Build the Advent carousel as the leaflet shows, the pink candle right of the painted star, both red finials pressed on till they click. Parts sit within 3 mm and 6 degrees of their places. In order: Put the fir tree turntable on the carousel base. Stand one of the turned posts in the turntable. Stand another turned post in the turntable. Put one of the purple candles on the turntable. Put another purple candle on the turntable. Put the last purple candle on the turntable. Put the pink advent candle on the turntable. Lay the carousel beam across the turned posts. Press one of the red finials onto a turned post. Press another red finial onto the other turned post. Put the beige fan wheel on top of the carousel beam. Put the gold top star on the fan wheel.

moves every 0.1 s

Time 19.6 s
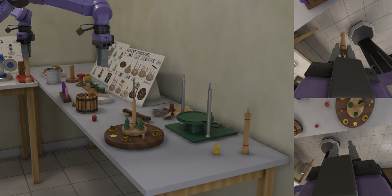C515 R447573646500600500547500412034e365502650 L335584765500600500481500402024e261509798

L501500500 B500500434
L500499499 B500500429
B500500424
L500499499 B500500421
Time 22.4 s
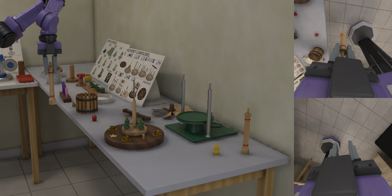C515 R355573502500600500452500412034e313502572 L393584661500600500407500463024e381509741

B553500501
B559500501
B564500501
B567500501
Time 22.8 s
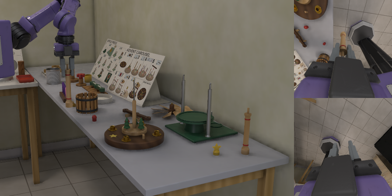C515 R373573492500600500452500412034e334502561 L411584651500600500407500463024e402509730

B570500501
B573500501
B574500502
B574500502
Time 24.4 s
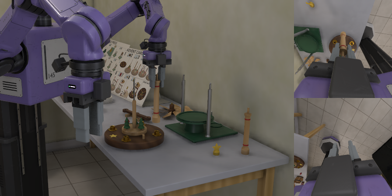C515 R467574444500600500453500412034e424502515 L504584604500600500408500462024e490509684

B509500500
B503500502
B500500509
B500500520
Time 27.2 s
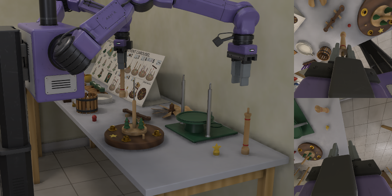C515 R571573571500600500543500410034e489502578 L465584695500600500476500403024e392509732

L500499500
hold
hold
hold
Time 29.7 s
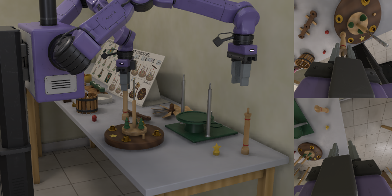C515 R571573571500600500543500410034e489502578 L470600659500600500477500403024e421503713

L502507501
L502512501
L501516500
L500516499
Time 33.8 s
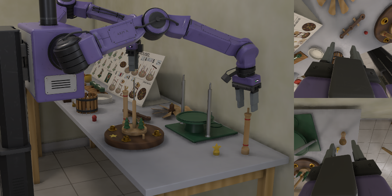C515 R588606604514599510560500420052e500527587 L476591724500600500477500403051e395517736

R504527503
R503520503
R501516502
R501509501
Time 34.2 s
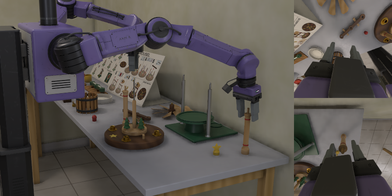C515 R589614605514599510560500420052e502534587 L476591724500600500477500403051e395517736

hold
hold
hold
R500500500500500500460
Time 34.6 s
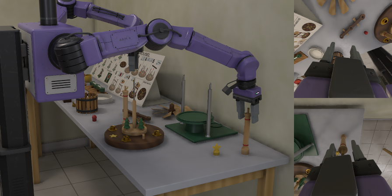C515 R589615605514599510560500420052e502535587 L476591724500600500477500403051e395517736

R500500500500499500460
R500500500500500500465
hold
R500498500500500500500
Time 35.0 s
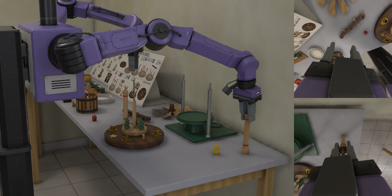C515 R589615605514599510561500420025e502535587 L476591724500600500477500403051e395517736

R500488500500499500500
R499475500501497500500
R494459501501493500500
R486448502500488500500
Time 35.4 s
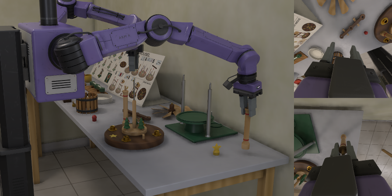C515 R589608605514598511563500423025e501530586 L476591724500600500477500403051e395517736

R473446506500484500500e477450507
R460452508499481500500e468444509
R449464510500480501500e462445510
R442474511500480501500
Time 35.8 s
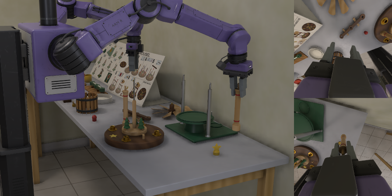C515 R576591607512598514579499438025e491510589 L476591724500600500477500403051e395517736

R437484512500480501500
R435491512499480501500
R434496512499480501500
R435498512499480501500
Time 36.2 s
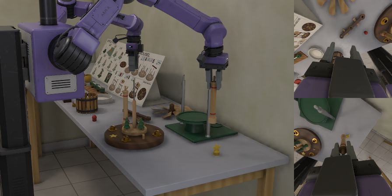C515 R554586611508598516591499459025e475495590 L476591724500600500477500403051e395517736

R435499512500480501500e459475499
R435500512500480501500e461477492
R434501512500480501500e464478486
R434501512500479501500e465480484
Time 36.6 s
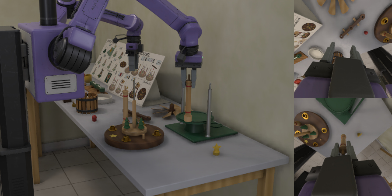C515 R530586615504598517598499482025e460486588 L476591724500600500477500403051e395517736

R434501511500479501500e468482481
R435502511499480501500e475484473
R438505510499482502500e497487448
R443506510500483502500e517493434
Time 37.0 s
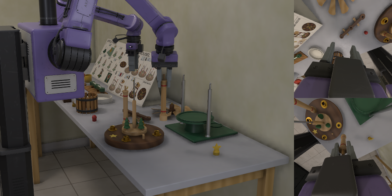C515 R507587619499599516600500507025e451480578 L476591724500600500477500403051e395517736

R452512509501483501500e525500445
R460522508501484500500e522504475
R470531506501487500500
R482531505500491500500
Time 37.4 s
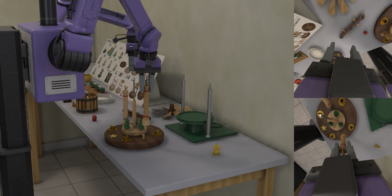C515 R492594622496598517596500526025e459480565 L476591724500600500477500403051e395517736

R493523503
R499512500
hold
hold
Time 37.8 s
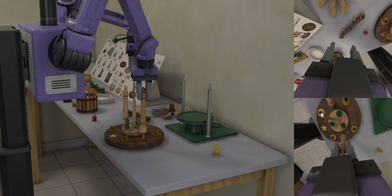C515 R490600623495599516595500530025e463482568 L476591724500600500477500403051e395517736

hold
hold
hold
hold
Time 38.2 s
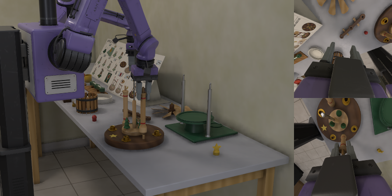C515 R490600622495599516595500530025e463482568 L476591724500600500477500403051e395517736

hold
R502503500
R503507500
R503512500
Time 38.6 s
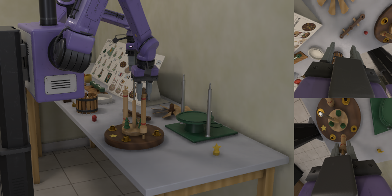C515 R491601622495598517595500530025e464482569 L476591724500600500477500403051e395517736

R501516500
R500517500
R499515499
R500509499
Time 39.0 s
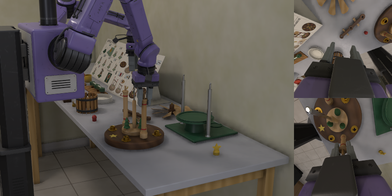C515 R491607622495599516595500530025e468484572 L476591724500600500477500403051e395517736

R500504500
hold
hold
hold
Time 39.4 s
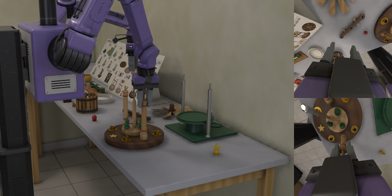C515 R491608622495599516595500530025e468485573 L476591724500600500477500403051e395517736

R500501500500500500527 L500500500500500500484
hold
hold
hold
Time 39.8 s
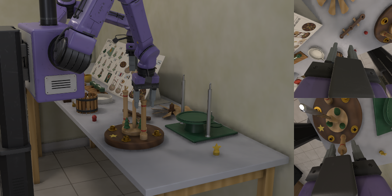C515 R491608622495599516595500530052e468485573 L476591724500600500477500403035e395517736

R500498499 L499500501
R500490498 L492502506500501500500
R501479496 L482504514500502500500
R501466495 L468507524500505501500
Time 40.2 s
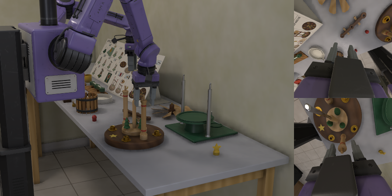C515 R491605622495598517595500530052e466483571 L474592726500600500476500403035e392518737

R503458492 L458508532501509502500e458523513
R511459488499503500500 L452510536501511502500
R522468482498507500500e491497472 L450511538501512503500
R536486474496510500500e506502480 L451512538501512503500
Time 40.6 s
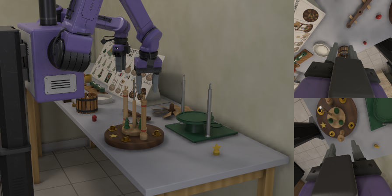C515 R494591618496599516596500527052e459480560 L457595738498600501465500406035e375528741

R545503468496513499500e516506491 L452512538501513503500
R550516465495514499500 L452511538502513503500
R550520464495514499500 L451511538502513503500
R549521465494514499500 L449512539502512503500
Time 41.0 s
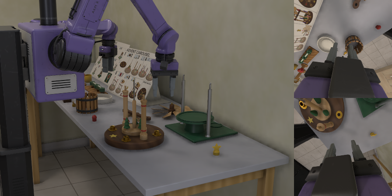C515 R511594606498599512599501511052e466483558 L440599752496600502450500413035e358546741

R549522464494514499500 L450512539502512504500
R549522464495515499500 L450512539502512504500
R549523464495515500500 L450511539503512504500
R549522465495514500500 L450511539503512503500e479532480
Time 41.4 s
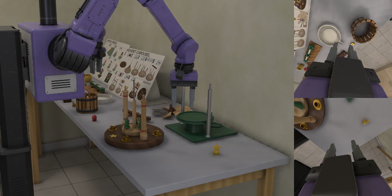C515 R529601594500600506600501493052e476488561 L422603766494600505438500422035e348566734

R546521466495513500500 L449511539503512503500e482525481
R538518472496510499500 L449511540502512503500
R528513479497507499500 L449511540502512503500
R516508488 L450511540502513503500e491517486
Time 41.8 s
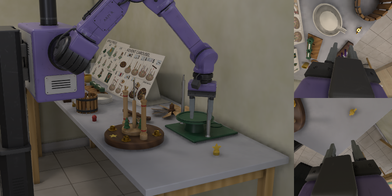C515 R543608584499600501598501480052e486496562 L404607780493599508427500432035e342575727

L450511539503513503500e493515487
L450511539503512502500e493509490
L450512539503512502500
L450513539503512502500
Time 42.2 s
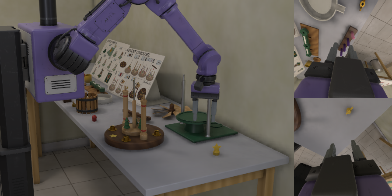C515 R545609582500600500598500479052e486497562 L386612793492599512417500444035e340579723

L454515537503511502500
R501500500 L467518527502507501500
L481519516502504501500
L492513507
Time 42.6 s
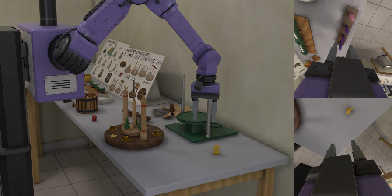C515 R545609582500600500598500479052e486497562 L373618804493599514412500453035e341582722

hold
hold
hold
hold
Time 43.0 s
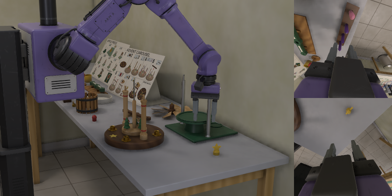C515 R545609582500600500598500479052e487497562 L373620804492598515411500454035e341583722

L500511502
L499521503
L498530505
L498530505
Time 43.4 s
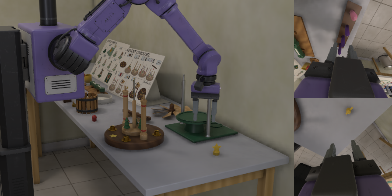C515 R545609582500600500598500479052e487497562 L372627805492599515411500454035e341583721

L498526504e498497500
L499520503e497495501
L499512502
L500505501
